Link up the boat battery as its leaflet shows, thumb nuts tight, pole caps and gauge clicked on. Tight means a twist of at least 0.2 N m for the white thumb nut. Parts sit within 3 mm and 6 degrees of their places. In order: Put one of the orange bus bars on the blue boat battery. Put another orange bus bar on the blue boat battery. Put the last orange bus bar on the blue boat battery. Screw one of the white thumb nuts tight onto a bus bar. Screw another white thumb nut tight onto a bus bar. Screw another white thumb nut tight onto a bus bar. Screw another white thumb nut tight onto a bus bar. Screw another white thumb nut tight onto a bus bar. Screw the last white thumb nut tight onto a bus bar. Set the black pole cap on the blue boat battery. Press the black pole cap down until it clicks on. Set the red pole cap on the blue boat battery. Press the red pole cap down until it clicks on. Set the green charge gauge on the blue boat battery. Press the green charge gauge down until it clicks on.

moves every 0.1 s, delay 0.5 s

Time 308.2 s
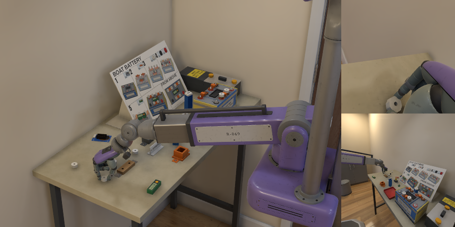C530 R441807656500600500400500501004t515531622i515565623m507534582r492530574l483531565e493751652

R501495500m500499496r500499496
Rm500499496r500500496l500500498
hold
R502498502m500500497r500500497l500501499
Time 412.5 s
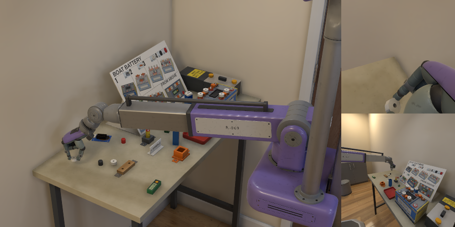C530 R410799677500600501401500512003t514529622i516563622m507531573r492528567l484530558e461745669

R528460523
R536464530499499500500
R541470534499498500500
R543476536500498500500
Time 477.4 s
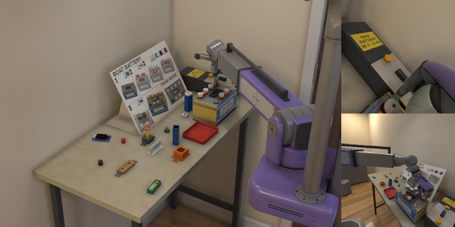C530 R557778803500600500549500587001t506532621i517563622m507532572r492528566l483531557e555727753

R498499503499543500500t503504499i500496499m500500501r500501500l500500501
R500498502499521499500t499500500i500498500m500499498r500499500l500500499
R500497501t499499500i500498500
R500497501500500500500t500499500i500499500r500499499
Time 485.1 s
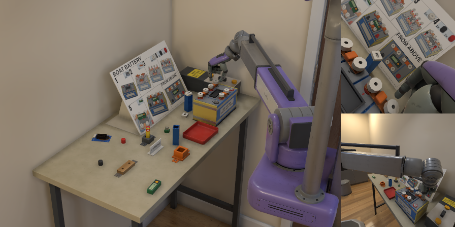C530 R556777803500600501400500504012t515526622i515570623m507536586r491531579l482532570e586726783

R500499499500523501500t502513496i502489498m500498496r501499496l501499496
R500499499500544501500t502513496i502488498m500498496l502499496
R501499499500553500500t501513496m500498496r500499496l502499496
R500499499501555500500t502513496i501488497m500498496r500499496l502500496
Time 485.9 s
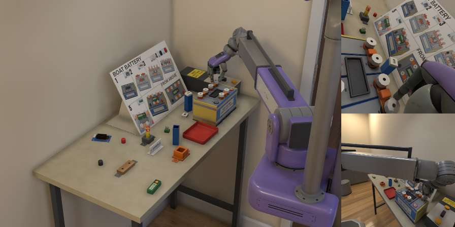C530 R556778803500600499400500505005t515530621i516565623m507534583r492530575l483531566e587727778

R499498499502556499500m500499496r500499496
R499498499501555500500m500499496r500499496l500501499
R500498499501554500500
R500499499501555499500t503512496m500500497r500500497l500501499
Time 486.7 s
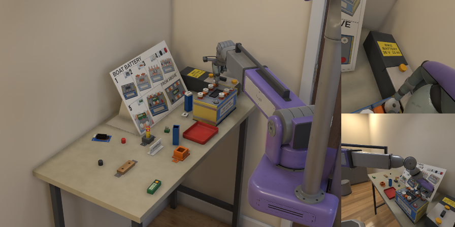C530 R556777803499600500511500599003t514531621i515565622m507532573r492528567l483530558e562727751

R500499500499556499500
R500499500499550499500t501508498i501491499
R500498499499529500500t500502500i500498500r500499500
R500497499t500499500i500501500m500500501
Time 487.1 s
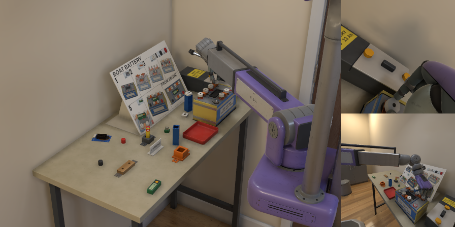C530 R556778803499600501580500560003t515531621i515565623m507532571r492528566l483531557e544727762

hold
R500498499i500501500
Rt501499500i500501500r500501500
Rt500499500
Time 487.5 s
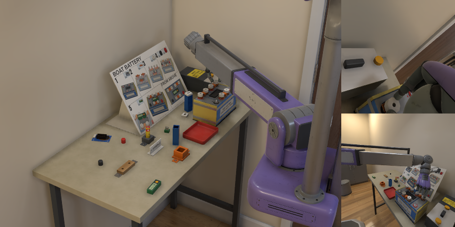C530 R556778803500600500600500490003t515531621i515566623m507533570r492529565l483531557e538727779

Rt500499500m500500499
R500498499500486500500
R500497499500464499500
R501497499501451499500
R501498499501447500500
R501498499501447500500t500498500i500501500m500500504r499500503l500500502
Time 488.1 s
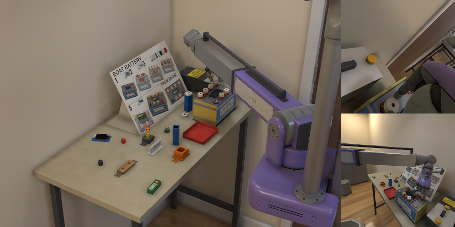C530 R556777803500600500599500487006t515529622i515568623m507533571r493529566l483531557e538726780

R501498499501447500500t500497500m500501505r499501505l500499505
R501499499501446501500m499502511r499501506l499501507
R501499499501446501500m500501506l500500505
R501498499502447501500m500500508r500501503l500502508
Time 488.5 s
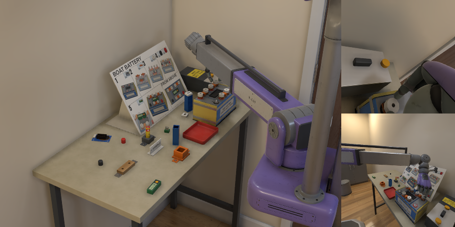C530 R556777803500600499592500540007t515529621i515568623m507533570r493529566l483531557e543726763

R501498500501447501500m500501506r500501503
R501499500501447501500i500501500m499502506r500501503
R501499500501447502500r500501503
R501499500500446502500l500501502
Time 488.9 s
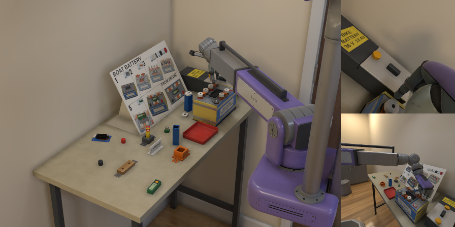C530 R556777803501600499535501594010t515526622i516569623m507534578r492530571l482531563e560726752

R501499500500446501500m500501501
R501499500500446501500
R501499500499447501500t500499501i500498500l500500501
R500500500499446501500t500503500i500494499
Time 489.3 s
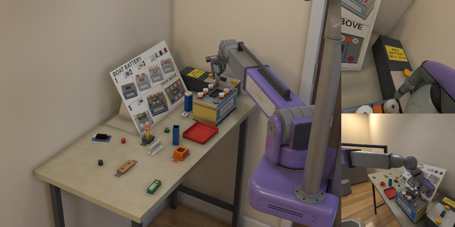C530 R556777803501600500458500591011t515526621i515569623m506535585r492531576l482532569e578726756

R500501500499447500500t500504500i500493499
R500501499499458500500t500505500
R500500499499477500500t500504500i500504500
R501500499499490500500t500502499i500501500
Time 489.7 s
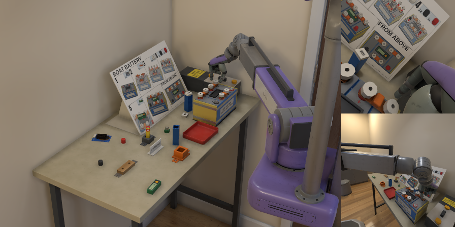C530 R556777803500600501406500533012t515526621i516570623m506536587r492532578l482532570e587726775

R500500499499496500500t500507498i501494499m500499497r500499497l501500498
R500499499500512500500t500510496i501489498m500498496r500499496l502499496
R500499499500535500500t500505498i501495499m500498496r500499496
R500499499500550501500t501507498i501495499m501498496r500499496l502499496
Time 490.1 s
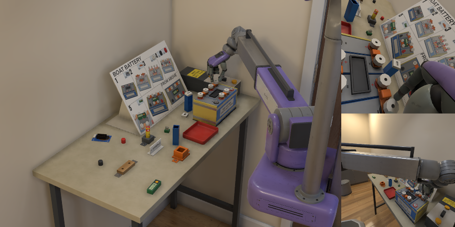C530 R556777803500600501406500467007t516529622i515565622m506536587r492532578l482532570e584727791

R500499499500554501500t502508498i501494499m501498496r500499496l502499496
R500499499501554500500t502510498i500492499m500499496r500499496
R500499499501555500500t503510497i501490498m500499496r500499496l501499496
R500499499501554500500t503511497m500499496r500499496
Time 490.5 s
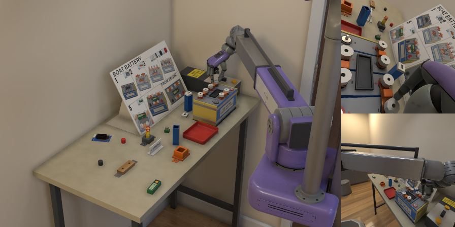C530 R556777803500600500403500476005t515531621i516565622m506535584r492531575l482532567e586727786

R499499500502555500500t503512496i502487497m500499496r500499496l500500497
R499499500502555499500t502506499i500493499m500499496r500499496
R500499499501556499500i500494499m500500498r499500498l500501500
R500500499501556499500m500501500r499501499l500501502
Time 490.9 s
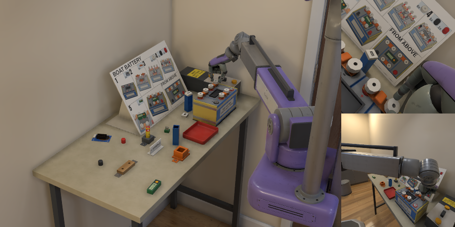C530 R556777803500600499415500553003t515531621i515565623m507533579r492530572l484530563e584727764

R500500500501555499500m500501502r499501500l500501503
R499500499500554499500
R499500499500554499500
R499500499500555499500t502507498m500500502r500501500l501500502
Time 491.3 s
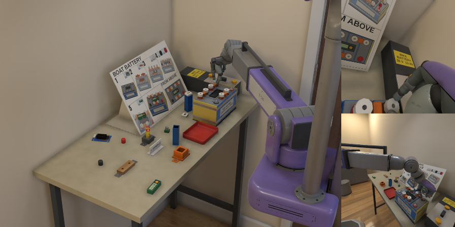C530 R556777803499600500481500598003t515531621i515565623m507532574r492528567l483530559e569727751

R500500499499555499500
R499500500499555499500
R500501500499555499500r500500499
R500500500499540500500t501503499i501497499r500500499l500500501
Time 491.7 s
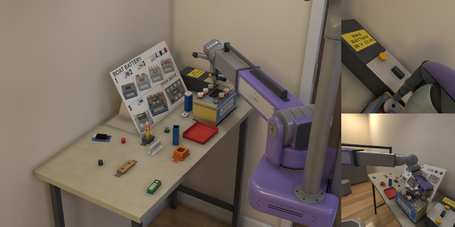C530 R556777803499600500558500581003t515531622i515564623m507533576r491529569l483531561e550727756

R500498500498518500500t501500500i500501500r500500499l500500499
R500498499t500499500r500500499l500500499
hold
Rt500499500i499501500
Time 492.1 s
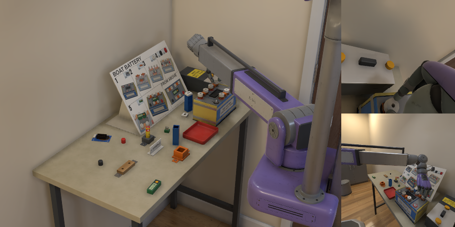C530 R556777803500600501599500513003t515532622i515564623m507533578r492530570l483531562e538727775

Rt500498500l500500501
Rt500496500i499504500
R500498499500486500500i500503500
R500497499501464500500m500500502r500500502l500500502
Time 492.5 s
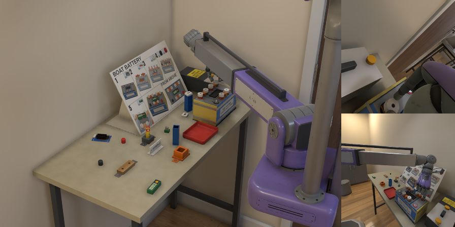C530 R556777803500600500599500487005t515530622i515566623m507533578r492530569l482531561e538726780

R501497498501451499500m500501503r500501503l500501506
R501498498501447499500t500499500m500501503
R501499499501447500500m500501503r500501503l500501506
R501498499501446500500m500501503r499501503
R501498499501446500500m500501503l500501504
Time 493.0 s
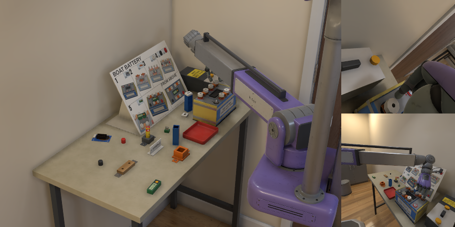C530 R556777803500600499599500511010t515527622i515569623m507533578r492530570l482531561e539726773

R501498499501447501500m499501503r500500502
R501499500501446501500m499501503
R501498500501446501500m500501503r500499501
R501498500501446501500m500501502
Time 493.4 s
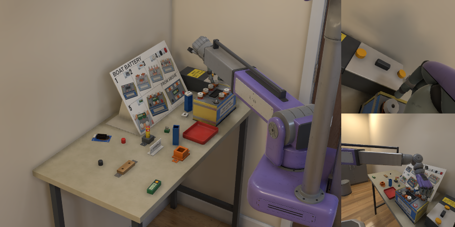C530 R556777803501600499561500579011t515526622i515570623m507534582r492531575l482531568e551726755

R501498500501447502500r500500501
R501499500500447502500
R501499500500447501500
R501499500500446501500
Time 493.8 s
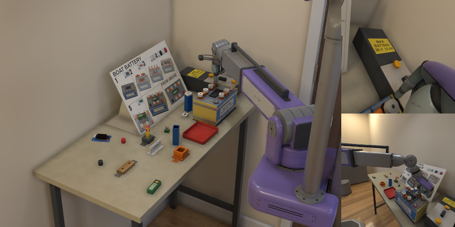C530 R556777803501600500486500599012t515526622i515570623m506536586r492532577l481532570e569726752

R501499499499446501500i500502500
R500500499499446501500t500503500i500499500
R500501500499447500500t500505500i500496500
R500501500499458500500i501492499
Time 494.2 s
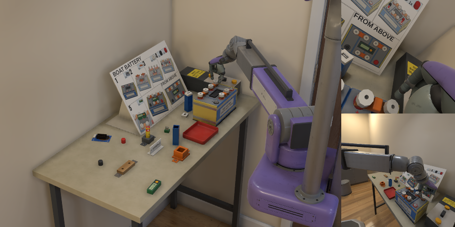C530 R556777803501600500420500560012t515526622i515570623m506536587r492532578l481532570e584726764

R500500500499477500500t500504500i500498500
R500500499499489500500t500499500i500499500
R500499499500495500500t500502499i500501500
R500499499500512500500t500508497i500495499m500499497r500499497l501500498
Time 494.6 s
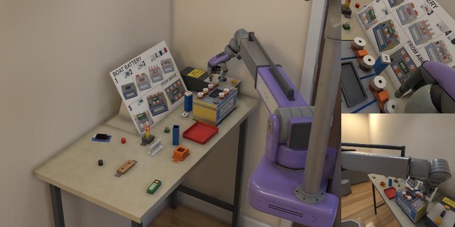C530 R556777803500600501401500484010t515528622i515569623m506536587r492532578l481532570e586726785

R500499499500535501500t501513496i502490498m500498496r500499496l502499496
R500499499500550501500t501513496m500498496r500499496
R500499499500554501500m500498496r500499496l502500496
R500500499501555500500t502505499i500497500m500498496r500499496l501499496
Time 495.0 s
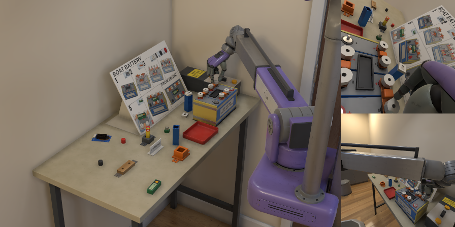C530 R556777803500600500408500462007t516529622i516566623m506536587r492532578l481532570e583727792

R499500499501555500500m500499496r500499496
R499499499501555500500m500499496r500499496l500500498
R499499499501554500500
R499499499502555500500t503509499i500493499m500500499r500500497
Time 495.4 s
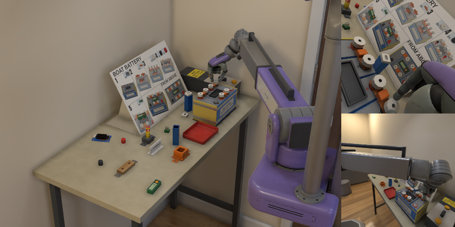C530 R556777803499600499403500525003t514532621i517564622m506534582r492531574l483531566e587727775

R500500499502555499500
R500500500501555499500
R499500500500555499500
R499500500500555499500
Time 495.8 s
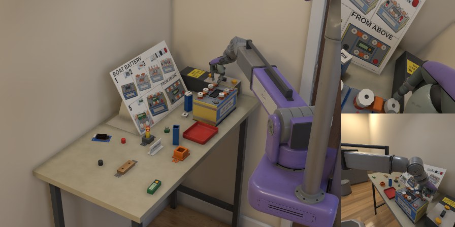C530 R556777803499600499452500588003t514531621i516565623m506533578r492529570l483531562e578727756

R499501499500554499500
R499501499500555499500t502508497l501500501
R500501500500555498500
R500501500499555499500t501507497m500500499
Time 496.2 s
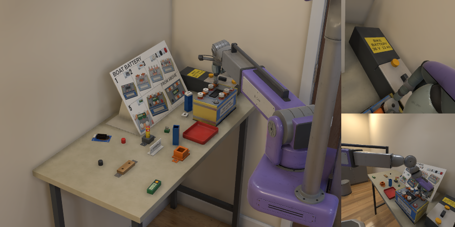C530 R556777803499600500532500595002t515532622i515565623m506533578r492530569l483531562e560727752

R500501500499554500500
R500500500499540500500t500503499i500497499r500500499
R500498500499518499500t500500501i500501500m500500501r499500500l499500500
Rr499500500l499500500
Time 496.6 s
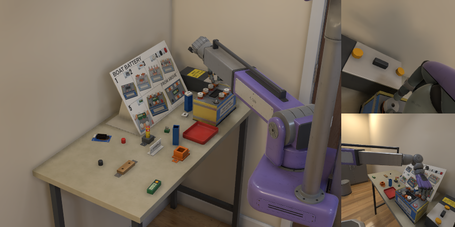C530 R556777803500600501591500542002t516532622i515565623m506533578r492530569l483531562e542727764

Rt501500500r500500499l501500500
Rt501499499i500501500r501500500l501500500
Rt501498499i500502500
Rt500494499i499505500m500500501r500500501l500500501
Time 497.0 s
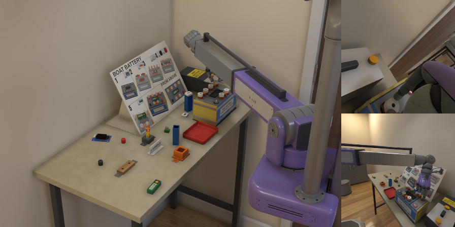C530 R556777803500600501599500487003t515531622i515566623m506533577r492530570l483531562e538727779

R501498499500490500500m500501503r499501503l500500502
R501497499500469500500t499496500i499502500m500502506
R500497498500454500500m500502506r499501503l500500502
R501498498500448500500i500499500r500501503l500501502
R501498499501446500500m500501503r500501503l500501502
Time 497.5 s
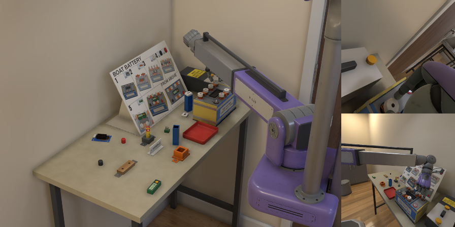C530 R556777803500600500599500487007t516529622i515568623m506533578r492530570l483531562e537727779

R501498499501447500500m500501502r500500504l500502506
R501499499501447500500t500501500r500500503
R501499499501446501500l500501505
R501498499501447501500l500500502
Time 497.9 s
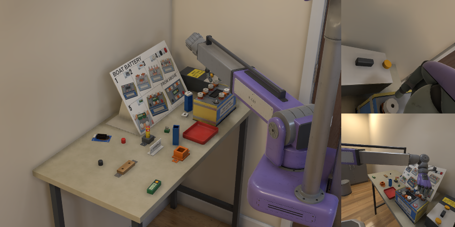C530 R556777803500600499589500546013t515525622i515570623m506535584r491531574l482531564e543726764

R500498500501448501500
R500499500501447502500
R501499500501447502500
R501499500500446502500
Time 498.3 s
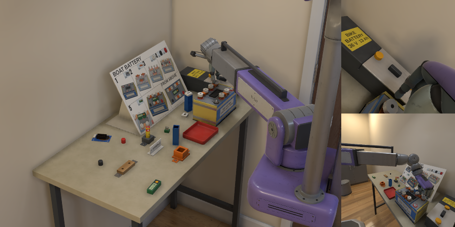C530 R556777803501600499529500596013t515525622i515570623m506536586r492531578l482533569e559726752

R501499499500446501500
R501499500500446501500
R501499500499447501500
R500499500499446501500t499502500
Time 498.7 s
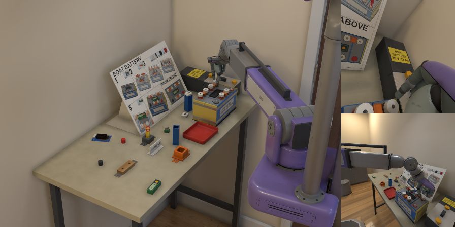C530 R556776803501600501453500588013t515526622i515570623m506536586r492531578l482532570e577726755

R500501500499446500500t499504500i500496500
R500501500499455500500t500504500i501493499
R500500499498473500500t500504500i500497500
R500499499498487500500t500504500
